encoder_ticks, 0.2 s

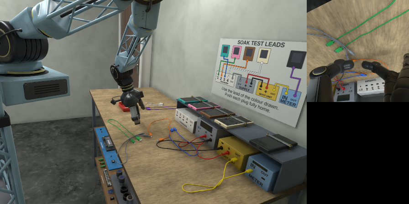R joints 67 63 55 141 59 -55 -142, 504 -157 71, 26 -20 -95, 70 71 4, 19, tips 0 -22 158, 30 125 157, 0 20 160, -30 125 157. Torso joints 621. Base. Camera -140 -821 489, 71 63 -32, 68 -73 7
2805,2762,2679,3657,2723,1417,435,19,0,-22,158,30,125,157,0,20,160,-30,125,157,621,0,0,2048

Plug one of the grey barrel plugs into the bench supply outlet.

2845,2729,2640,3670,2647,1520,297,19,0,-22,157,30,125,157,0,20,160,-30,125,158,620,0,0,2048
